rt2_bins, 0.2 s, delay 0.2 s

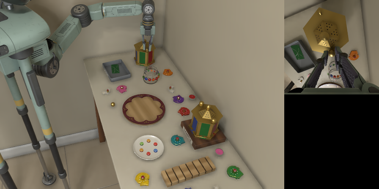R 824 -102 915, 0 0 -100, 69 -72 0, 19. Base. Camera -213 -1068 1775, 54 52 -66, 70 -71 2

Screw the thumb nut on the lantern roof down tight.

0 128 128 128 128 128 38 233 128 128 128
